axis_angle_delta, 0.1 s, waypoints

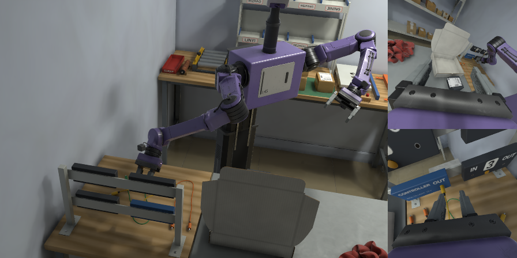R 250 -750 156, 46 -61 -65, -80 -60 0, 34. L 460 54 397, 31 -92 -25, -87 -38 32, 94. Base. Camera 1415 -1247 1222, -72 45 -53, 51 86 4

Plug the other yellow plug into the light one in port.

right position: -4.0 0.5 -0.5; rotation: 0.02 -0.01 -1.00 12.0
left position: 0.1 -0.1 0.0
base: 0.0 0.0 0.0
